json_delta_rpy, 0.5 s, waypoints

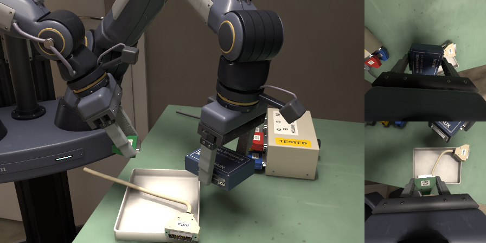R 414 164 113, 15 42 -89, 93 -36 -1, 54. L 550 287 113, -14 -5 -99, 38 -92 -1, 84. Camera 1034 8 460, -83 35 -43, 39 92 0

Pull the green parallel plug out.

{"right": {"position": {"x": 7.4, "y": 32.6, "z": -16.2}, "rotation": {"roll": 1.2, "pitch": -0.3, "yaw": 30.8}, "grip": 0.40}, "left": {"position": {"x": 29.9, "y": 62.0, "z": -23.7}, "rotation": {"roll": -0.4, "pitch": 0.1, "yaw": -16.3}, "grip": 0.68}}
